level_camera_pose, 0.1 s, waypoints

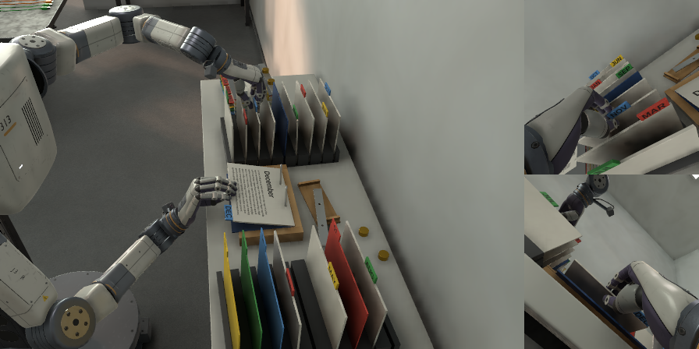R -73 750 811, 99 -2 15, -5 -98 19, 2, tips 17 38 124, 21 56 126, 4 53 125, -12 51 121, -27 49 109. L -22 669 1074, 17 99 3, -97 17 -15, 0, tips 15 -41 124, 21 -53 125, 5 -54 125, -13 -54 122, -28 -52 110. Base. Camera 818, 0 65 76, 100 0 0
R482688453599498515495402519002t500500500i500500500m500500500r500500500l500500500 L495667518517599503403517485000t500500500i500500500m500500500r500500500l500500500 B500500500

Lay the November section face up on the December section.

R481688453599497515494402520015t498493500i500507500m500508500r500510500l499513501 L495667518516599502402516486000t505462478i499522489m500511494r501506497l501502499
